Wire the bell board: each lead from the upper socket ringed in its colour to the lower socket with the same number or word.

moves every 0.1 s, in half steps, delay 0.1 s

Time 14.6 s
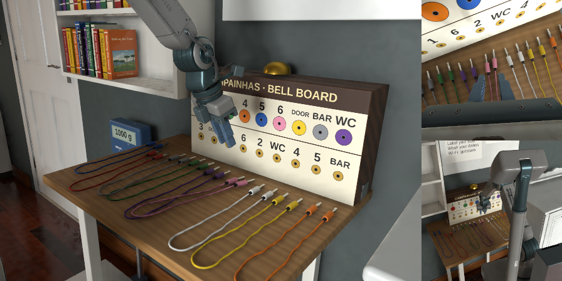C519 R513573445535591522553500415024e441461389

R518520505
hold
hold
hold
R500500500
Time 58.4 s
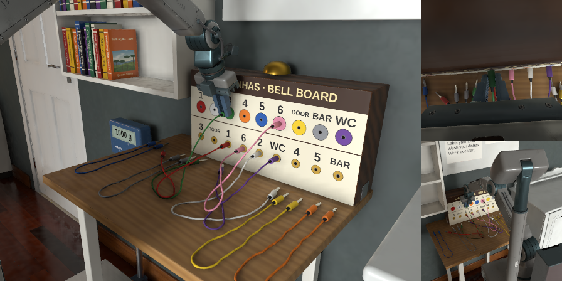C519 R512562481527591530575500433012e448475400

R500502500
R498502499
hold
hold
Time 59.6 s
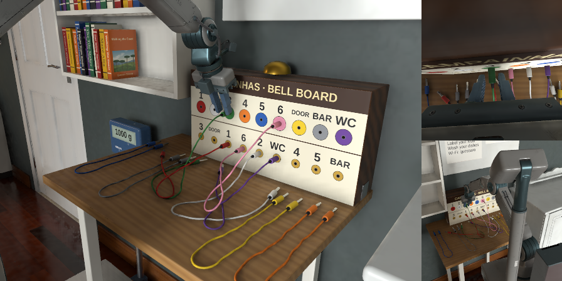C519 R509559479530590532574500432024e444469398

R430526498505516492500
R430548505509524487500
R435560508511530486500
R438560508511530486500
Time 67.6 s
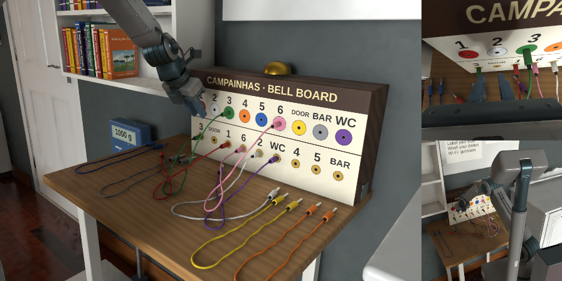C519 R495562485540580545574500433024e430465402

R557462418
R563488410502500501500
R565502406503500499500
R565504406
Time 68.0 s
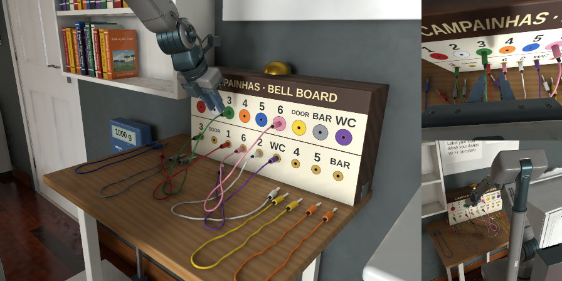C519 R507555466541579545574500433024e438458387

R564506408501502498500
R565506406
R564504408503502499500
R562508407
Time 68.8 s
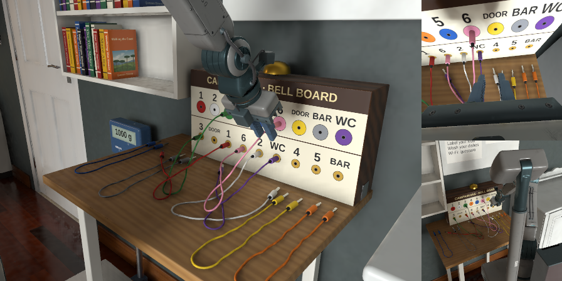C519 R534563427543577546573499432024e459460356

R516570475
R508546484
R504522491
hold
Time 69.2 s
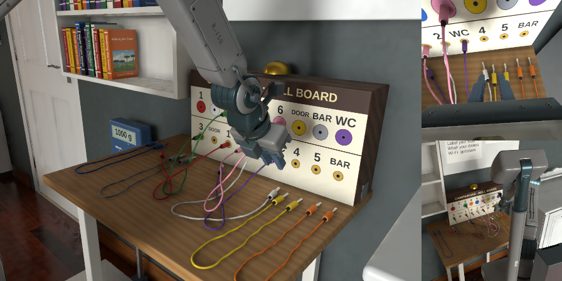C519 R537576422544577547573500431024e468468354

hold
hold
hold
R503516502
R505534503
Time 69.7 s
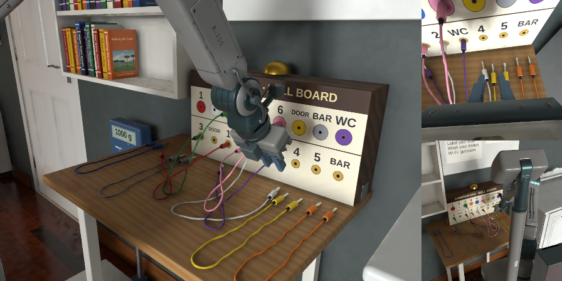C519 R537576422544577547573500431024e468468354

R508558505498500499500
R513572506
R511574509
R510568506
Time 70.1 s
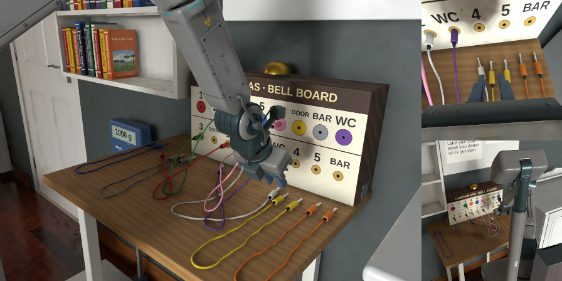C519 R539590424544577546573499431024e473475359

R508550505
R504534505
R503516502
R500508500500502500500
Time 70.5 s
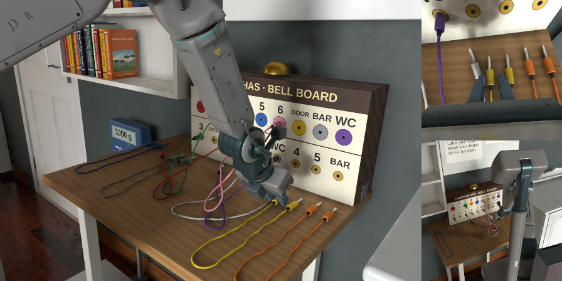C519 R541599425545577546573499431024e477483363

R500508500500502500476
hold
hold
hold
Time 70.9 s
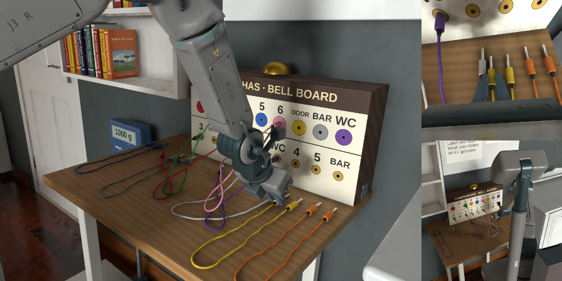C519 R541599425545576547572500431013e477484363

hold
hold
hold
R498490503
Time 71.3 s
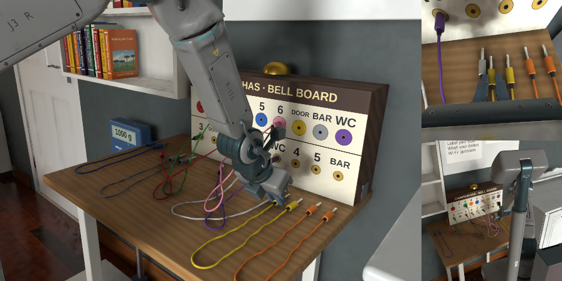C519 R541599425545576546572499431013e477484363

R492468505
R484438511
R477418514
R482406510
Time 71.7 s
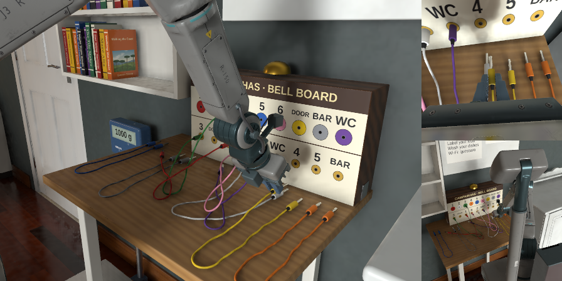C519 R538587427545576546572499431013e471475363

R491396506499498502500
R493390507
R489392514
R473408530
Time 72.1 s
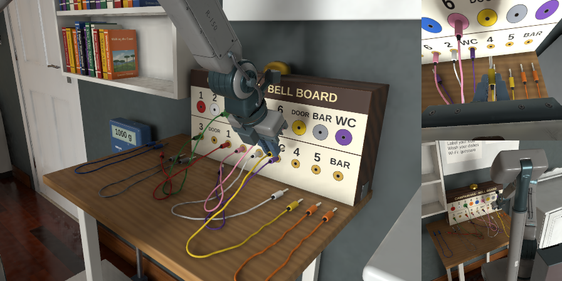C519 R536567428544577546572500431013e464465358

R457428549500498500500
R441460567
R432484577
R427496581500498500500
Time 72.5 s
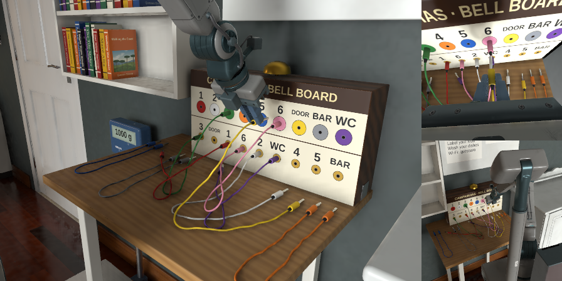C519 R523554442544577547573500432013e450455366

R425496580
R426496578
R427496581
R425496583
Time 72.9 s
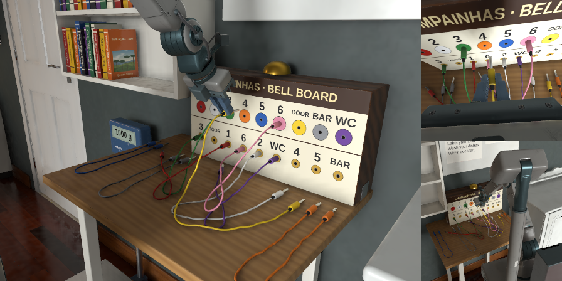C519 R507553460543577547574500432013e437454381

R428500580501498498500
R435524568
R448556555
R467586536
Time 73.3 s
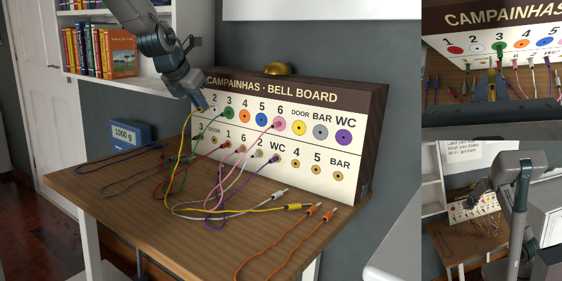C519 R494557473543576548574500433013e427456392

R484600521500498500500
R496600514
R504590517
R510562521
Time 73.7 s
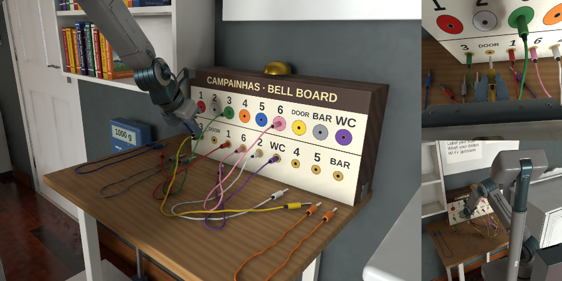C519 R492580479543576548575500433013e427470409

R518534521
R512512510
hold
R499498502
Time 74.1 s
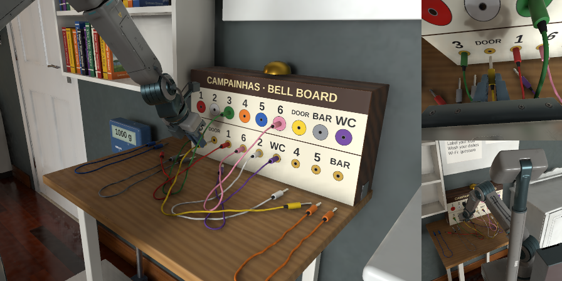C519 R494584482543576548575500433013e430474411

hold
hold
R504500505
R508500510
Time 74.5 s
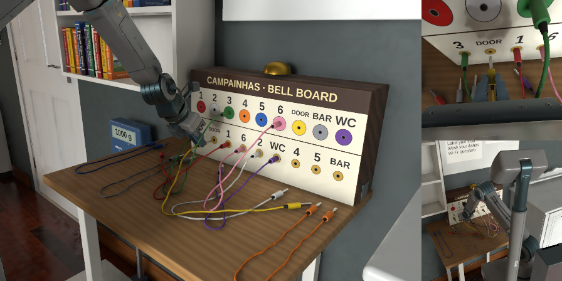C519 R494584483543576548575500433013e430475411

R513500513
R515498514
R515500517
R518500521
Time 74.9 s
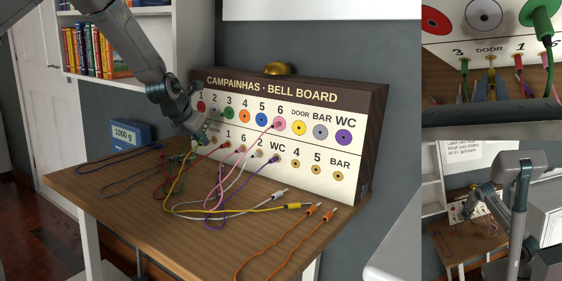C519 R497584486543576548575500433013e431476412

R518500521
R521498523
R522498526503500499500
R527498529
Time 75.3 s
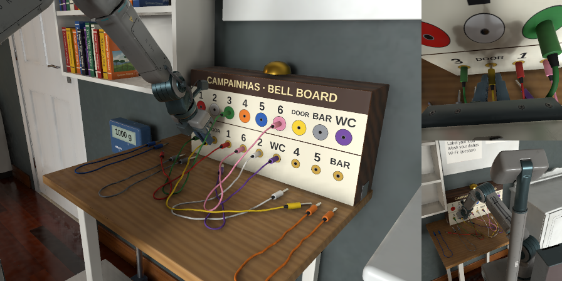C519 R501584489542577547574500433013e435480413

R519498522
R512498515
R506498509
R499498502
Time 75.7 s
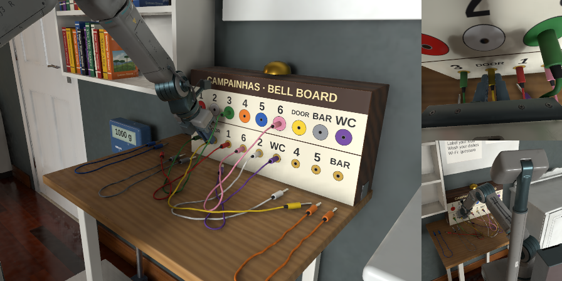C519 R501584490542577547574500433013e435480413

R497498501
hold
hold
R500498500500498500512
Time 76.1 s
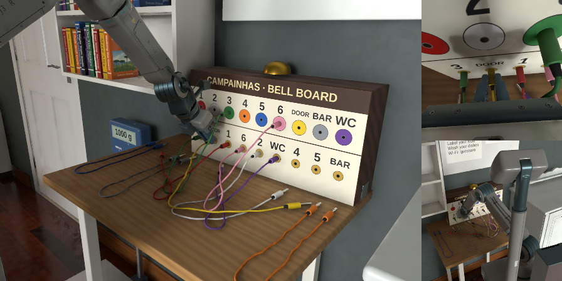C519 R501584490543576548574500433013e435480413

hold
hold
R500500500500500500500
R496494495
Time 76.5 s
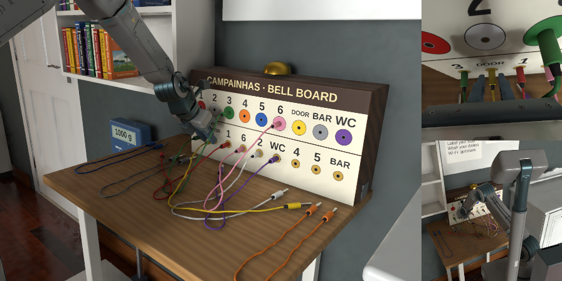C519 R501584490543576548575500433025e435480413

R489480488
R482462476
R472444466
R473428464
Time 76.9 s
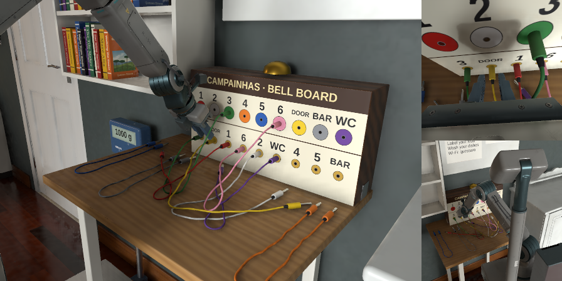C519 R498578486543576548575500433025e433475411

R482416469499500502500
R503416466498502503500
R526422455495502504500e521454430
R547442442494502506500e544466428
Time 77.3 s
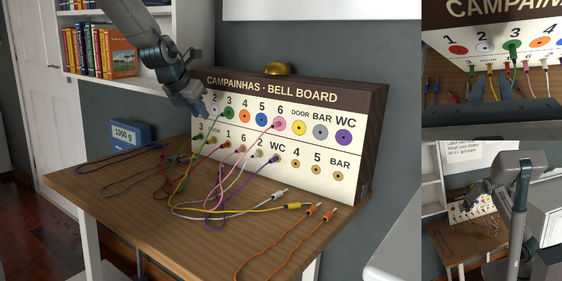C519 R497559477542578547574500433025e430460396

R563474428493504507500e555482436
R570498421493504507500
R571506419493502507500
R570506417493502507500
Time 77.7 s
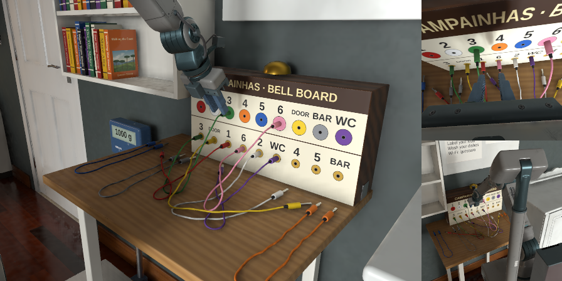C519 R511556461539582541572500431025e442457382

R570506417493504507500
R569506418493504507500
R569506418493504507500
R568516420493504507500
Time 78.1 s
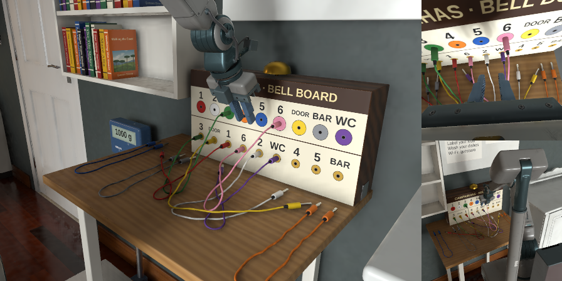C519 R526557442536586536570500429025e453459371

R562534426494502506500
R547556445495502504500
R527576465495502504500
R514576483495502504500
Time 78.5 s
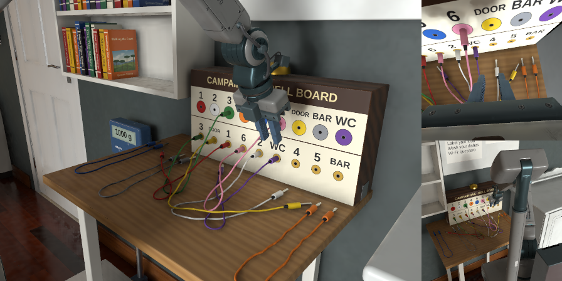C519 R537568430532589532569500428025e463466366

R507558493
R502534497
hold
hold
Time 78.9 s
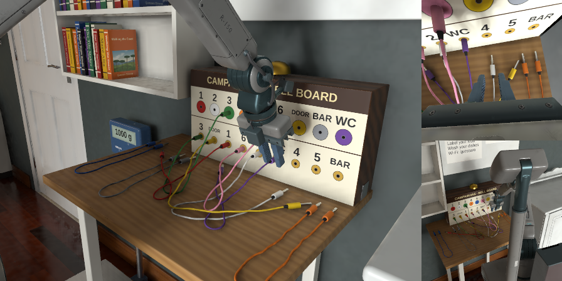C519 R538577429532590530569500428025e466470368

hold
hold
R503516502
R507534504
R509556508
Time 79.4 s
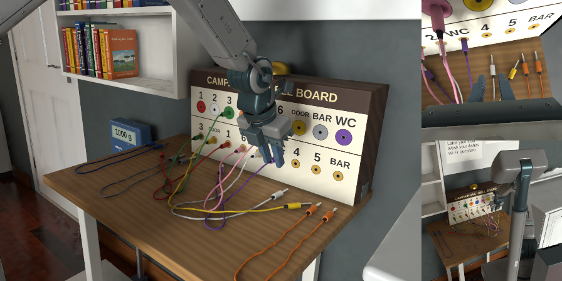C519 R538579429532590530569500428025e468473369

R511570512
R510574514
R512566510498502499500
R507550507
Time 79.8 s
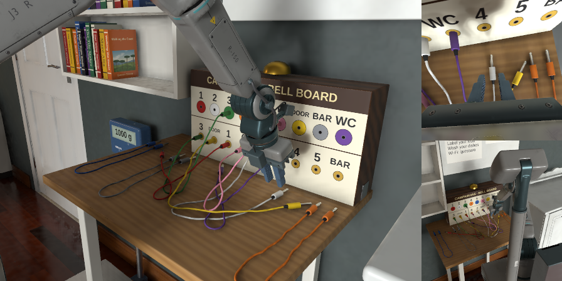C519 R541594432532590530569500427025e473483375

R503534507500500500500
R502518501
hold
hold
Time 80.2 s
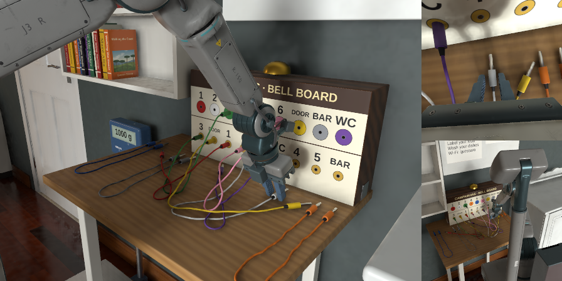C519 R541600433532590530568500427025e474486376

R500500500500500500476
hold
hold
hold
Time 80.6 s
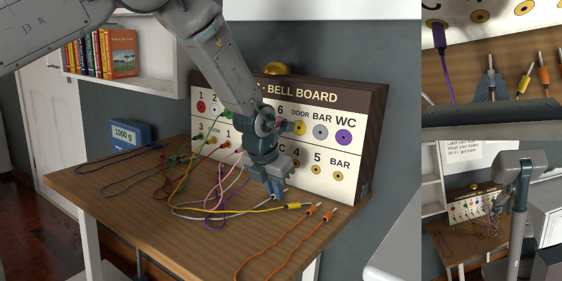C519 R541600433532590530568500427012e474486376

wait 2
R497484493
R493468486
R478458467498500503500
R464462449493498507500
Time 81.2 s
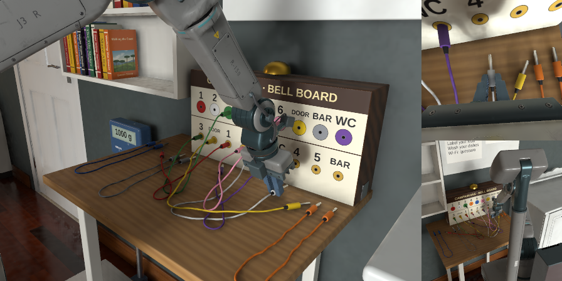C519 R539595429531590529568500427012e472481373

R447466442491498511500
R432470442487498513500
R417474444485498516500
R410478445485498516500
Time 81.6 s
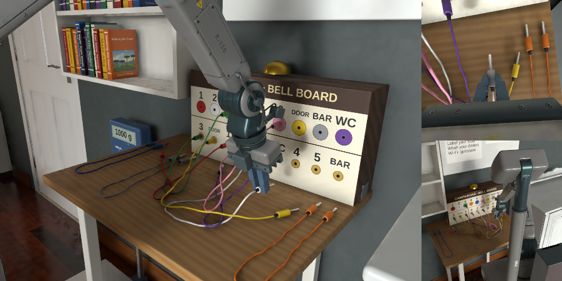C519 R525588416522595521570500428012e465469367

R407482445485498516500
R406480450485498516500
R405476475491496511500
R404472502
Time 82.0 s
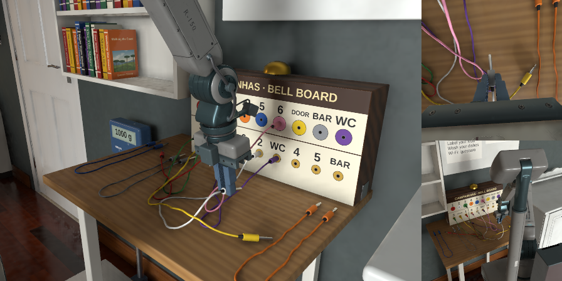C519 R507584407513598513571500429012e458461365

R411468535499498502500
R422466562499498502500
R435468579499496502500
R445468586500496500500
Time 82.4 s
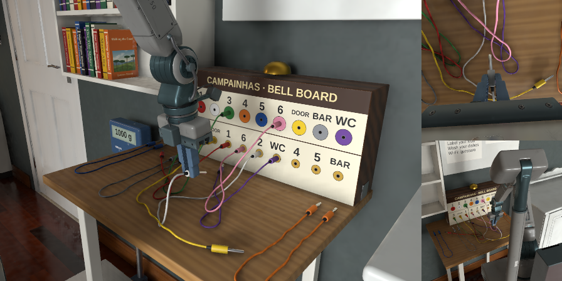C519 R487577418512599512572500431012e443452370

R473468594505498496500e478500531
R497468600509498494500
R510470604511498490500
R513470606513498487500
